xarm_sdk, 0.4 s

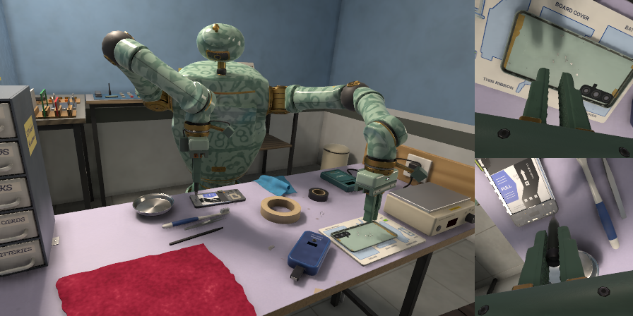R 550 -72 97, 1 -2 -100, 99 16 1, 11. L 683 370 53, 7 2 -100, 53 -85 2, 12. Base. Camera 1282 -34 419, -94 9 -34, 8 100 5
right.set_servo_cartesian([550.0, -72.3, 96.8, 179.6, 1.0, 99.1])
right.set_gripper_position(86)
left.set_servo_cartesian([683.2, 369.9, 53.4, 178.7, -3.9, 31.9])
left.set_gripper_position(94)
base.move(0.0, 0.0, 0.0)

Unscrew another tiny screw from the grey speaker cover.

right.set_servo_cartesian([549.3, -72.6, 95.1, 180.2, 0.7, 150.3])
right.set_gripper_position(0)
left.set_servo_cartesian([683.4, 369.8, 53.5, 178.7, -4.0, 31.9])
base.move(0.0, -0.1, 0.0)
